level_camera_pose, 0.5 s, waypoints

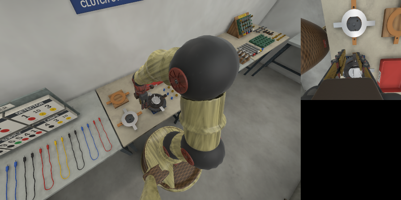R -59 700 399, -1 100 -1, -55 1 84, 37. Camera 880, 0 85 53, 100 0 0
R485675350499600499445501584037

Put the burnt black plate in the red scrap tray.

R493691361500600499445501584037
